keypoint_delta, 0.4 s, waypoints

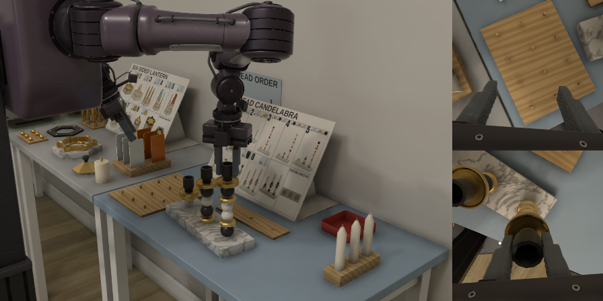R 4 501 1237, 0 100 0, 94 0 -34, 31. L -285 512 1566, 44 90 7, 16 0 -99, 70. Base. Camera 709, 0 34 94, 100 0 0

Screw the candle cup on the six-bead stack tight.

R501500501515501535482501463 L501500500 B500500500
